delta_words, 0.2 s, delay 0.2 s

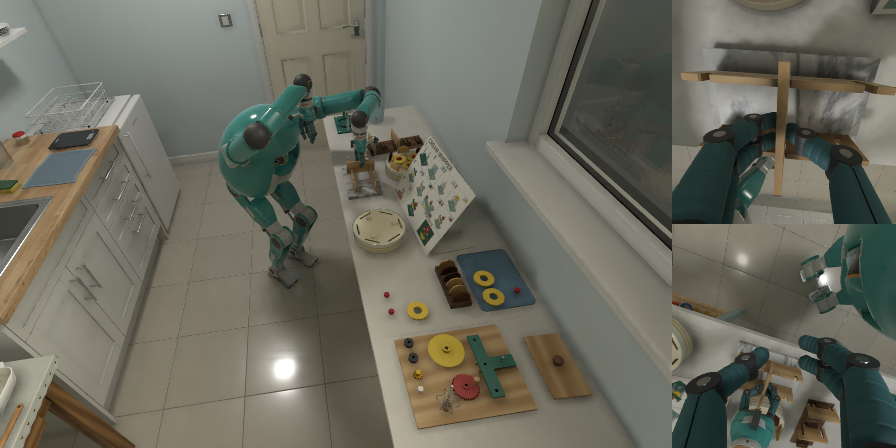R -175 828 1442, -1 100 0, -50 -1 87, 30, tips 0 -24 146, 12 23 147, -12 22 146. L 40 1007 1484, -1 100 6, 14 6 -99, 1, tips 0 7 145, 12 -11 146, -12 -11 146. Base. Camera 1110, -5 68 73, 100 7 0

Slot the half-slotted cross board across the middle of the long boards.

R right 0 close 1i500500500m500499500 L right 1 down 34 close 1t500471481i500525487m500525487
